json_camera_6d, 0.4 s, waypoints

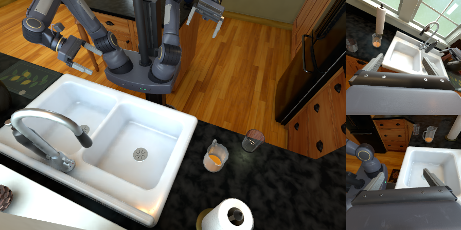R -331 -225 761, 82 39 42, -11 82 -56, 110. L 121 -364 750, -37 91 -19, -91 -40 -11, 110. Camera 779, 2 -59 -81
{"right": {"position": [-0.331, -0.225, 0.761], "rotation": [0.567, -0.408, -0.715, -0.107, 0.824, -0.556], "gripper": 0.110}, "left": {"position": [0.121, -0.364, 0.750], "rotation": [0.178, -0.129, -0.976, -0.911, -0.398, -0.113], "gripper": 0.110}}

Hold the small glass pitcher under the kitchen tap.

{"right": {"position": [-0.331, -0.224, 0.761], "rotation": [0.567, -0.408, -0.715, -0.107, 0.824, -0.556], "gripper": 0.110}, "left": {"position": [0.135, -0.205, 0.759], "rotation": [0.228, -0.219, -0.949, -0.974, -0.048, -0.223], "gripper": 0.110}}
